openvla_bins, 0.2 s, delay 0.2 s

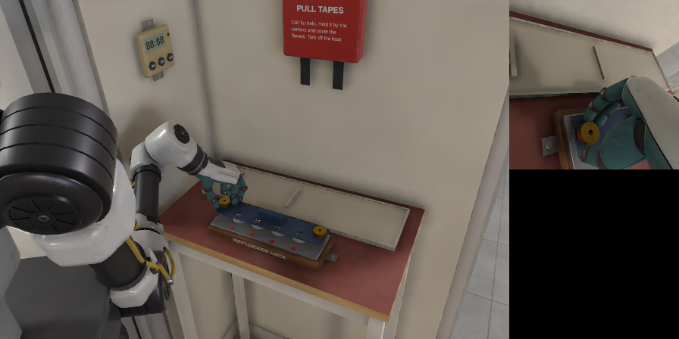R -71 74 984, 6 84 55, 93 -25 28, 27, tips 13 25 125, 24 66 125, 7 67 125, -10 42 56, -22 41 51. Base. Camera 1525, -6 -84 -54

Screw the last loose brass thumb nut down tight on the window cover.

128 128 127 123 65 87 96 128 129 129 128 129 128 128 128 128 128 128 131 128 128 130 128 128 128
